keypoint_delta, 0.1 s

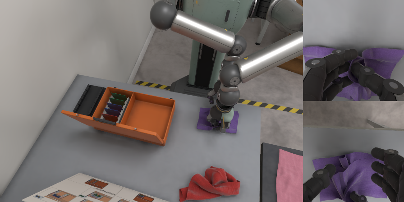R 253 838 535, 0 100 -6, 99 -1 -17, 55, tips 0 -37 145, 23 35 147, 0 36 147, -23 36 147. L 223 855 432, 1 100 2, -97 0 22, 0, tips 0 5 142, 23 -3 144, 0 -12 147, -23 -4 144. Base. Camera 896, -7 83 55, 100 9 0

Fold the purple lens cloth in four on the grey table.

R500501500496499502505499500t500499499i500500500m500500500r500500500 L500504500500499499500499499t500494497i500499500m500508497r500501500 B500500500
